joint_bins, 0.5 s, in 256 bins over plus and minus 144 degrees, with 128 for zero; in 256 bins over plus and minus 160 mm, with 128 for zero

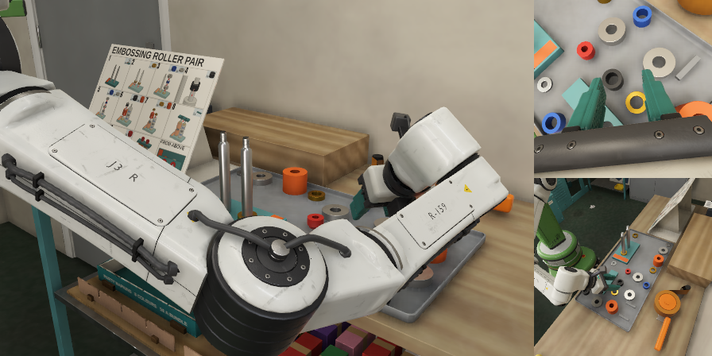R joints 70 62 -79 79 -79 72 -64, 871 -112 78, 31 64 -70, 90 -44 -1, 47. Torso joints 405. Camera 247 -585 432, 60 71 -37, 76 -64 0

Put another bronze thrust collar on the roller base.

128 128 128 127 128 127 128 126 128
